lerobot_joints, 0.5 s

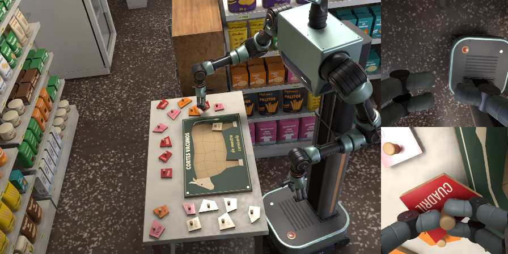R joints -2 36 81 37 -80 -64, 398 -474 888, 0 1 -100, 53 85 1, 1, tips 0 -11 130, 12 8 131, -12 8 131. L joints -31 6 120 5 -89 93, 249 257 899, 0 1 -100, 0 -100 -1, 18, tips 0 18 129, 12 -17 131, -12 -17 131. Torso joints 908. Base. Camera 851 1121 2375, -16 -69 -70, -93 33 -12
{"right_j1.pos": -1.8, "right_j2.pos": 36.2, "right_j3.pos": 80.6, "right_j4.pos": 37.1, "right_j5.pos": -80.4, "right_j6.pos": -63.6, "right_grip.pos": 1, "right_thumb_x.pos": 0.0, "right_thumb_y.pos": -10.7, "right_thumb_z.pos": 129.6, "right_index_x.pos": 11.5, "right_index_y.pos": 7.9, "right_index_z.pos": 130.6, "right_middle_x.pos": -11.5, "right_middle_y.pos": 7.7, "right_middle_z.pos": 131.4, "left_j1.pos": -30.8, "left_j2.pos": 5.9, "left_j3.pos": 120.1, "left_j4.pos": 4.8, "left_j5.pos": -88.9, "left_j6.pos": 92.8, "left_grip.pos": 14, "left_thumb_x.pos": 0.0, "left_thumb_y.pos": 18.1, "left_thumb_z.pos": 129.5, "left_index_x.pos": 11.5, "left_index_y.pos": -16.8, "left_index_z.pos": 130.5, "left_middle_x.pos": -11.5, "left_middle_y.pos": -16.8, "left_middle_z.pos": 130.5, "t1.pos": 908.2, "forward.pos": 0.0, "left.pos": 0.0, "turn_left.pos": 0.0}

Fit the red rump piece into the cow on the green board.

{"right_j1.pos": 9.6, "right_j2.pos": 19.3, "right_j3.pos": 77.3, "right_j4.pos": 20.1, "right_j5.pos": -87.4, "right_j6.pos": -47.3, "right_grip.pos": 0, "right_thumb_x.pos": 0.0, "right_thumb_y.pos": -8.4, "right_thumb_z.pos": 128.5, "right_index_x.pos": 11.5, "right_index_y.pos": 7.1, "right_index_z.pos": 129.7, "right_middle_x.pos": -11.5, "right_middle_y.pos": 5.1, "right_middle_z.pos": 130.3, "left_j1.pos": -30.8, "left_j2.pos": 5.9, "left_j3.pos": 120.0, "left_j4.pos": 4.9, "left_j5.pos": -88.9, "left_j6.pos": 92.9, "left_grip.pos": 14, "left_thumb_x.pos": 0.0, "left_thumb_y.pos": 18.0, "left_thumb_z.pos": 129.4, "left_index_x.pos": 11.5, "left_index_y.pos": -17.1, "left_index_z.pos": 130.7, "left_middle_x.pos": -11.5, "left_middle_y.pos": -17.1, "left_middle_z.pos": 130.7, "t1.pos": 908.2, "forward.pos": -0.1, "left.pos": -0.2, "turn_left.pos": 0.0}
